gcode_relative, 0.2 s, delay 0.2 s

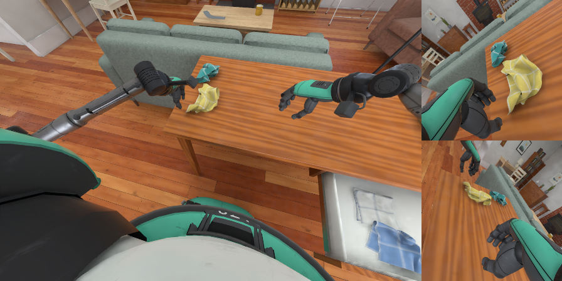R 490 -143 903, 6 8 -99, 57 81 10, 30, tips 15 24 124, 22 70 126, 4 70 125, -12 69 122, -28 72 110. L 489 257 858, 4 0 -100, -98 -21 -4, 34, tips 15 -22 124, 21 -71 125, 4 -71 125, -12 -71 122, -27 -73 110. Base. Head 15 54. Camera 123 19 1276, 46 15 -87, 26 -97 -3

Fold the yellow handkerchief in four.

T1 G91 G1 X0.0 Y0.0 Z0.0 A0.0 B0.0 C0.0 S31.0
T2 G91 G1 X1.8 Y-2.7 Z-3.9 A0.4 B0.1 C3.8 S33.8
